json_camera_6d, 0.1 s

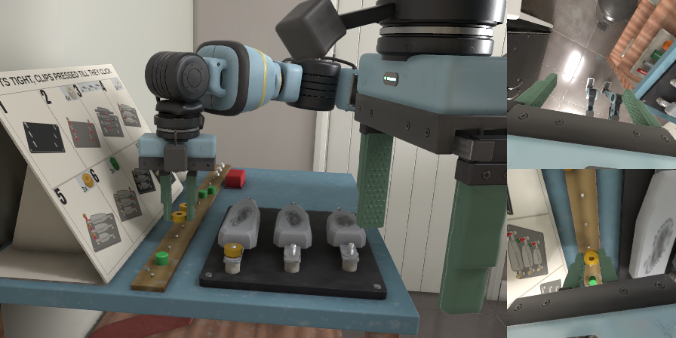R -116 67 706, -3 97 26, 100 2 5, 24. L 102 49 300, -3 97 26, -16 -26 95, 110. Base. Camera 303, 3 -97 -25
{"right": {"position": [-0.116, 0.067, 0.706], "rotation": [-0.048, -0.257, 0.965, 0.998, 0.016, 0.054], "gripper": 0.024}, "left": {"position": [0.102, 0.049, 0.300], "rotation": [-0.987, 0.011, -0.159, -0.156, -0.257, 0.954], "gripper": 0.110}, "base": [0.000, 0.000, 0.000]}

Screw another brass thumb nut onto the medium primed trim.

{"right": {"position": [-0.093, 0.048, 0.688], "rotation": [-0.450, -0.242, 0.860, 0.893, -0.089, 0.442], "gripper": 0.000}, "left": {"position": [0.102, 0.049, 0.300], "rotation": [-0.987, 0.010, -0.159, -0.156, -0.256, 0.954], "gripper": 0.110}, "base": [0.000, 0.000, 0.000]}
